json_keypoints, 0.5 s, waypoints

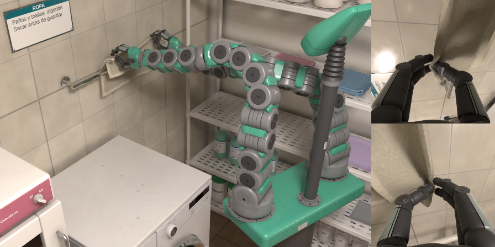R 813 187 1310, 91 35 21, -20 -7 98, 0, tips 0 -7 145, 12 8 148, -12 10 146. L 721 430 1310, 93 35 -13, -13 -4 -99, 0, tips 0 8 144, 12 -7 147, -12 -7 147. Camera -899 1139 2051, 71 -46 -53, -55 -84 0
{"right": {"points": [703.7, 144.8, 1284.6, 815.0, 188.1, 1299.9, 811.1, 186.6, 1319.4], "thumb": [0.0, -6.5, 144.6], "index": [11.5, 7.8, 148.0], "middle": [-11.5, 9.6, 146.0]}, "left": {"points": [609.8, 387.9, 1326.0, 719.6, 429.9, 1300.0, 722.1, 430.7, 1319.8], "thumb": [0.0, 7.7, 144.3], "index": [11.5, -7.1, 146.9], "middle": [-11.5, -6.6, 146.9]}}

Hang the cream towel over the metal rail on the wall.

{"right": {"points": [701.5, 145.0, 1213.8, 813.8, 187.9, 1207.1, 813.3, 187.6, 1227.1], "thumb": [0.0, 16.5, 131.1], "index": [11.5, -15.7, 135.9], "middle": [-11.5, -8.4, 137.3]}, "left": {"points": [614.7, 390.2, 1256.1, 718.2, 429.7, 1208.8, 724.1, 432.0, 1228.0], "thumb": [0.0, -14.9, 131.1], "index": [11.5, 12.0, 137.0], "middle": [-11.5, 12.8, 136.5]}}
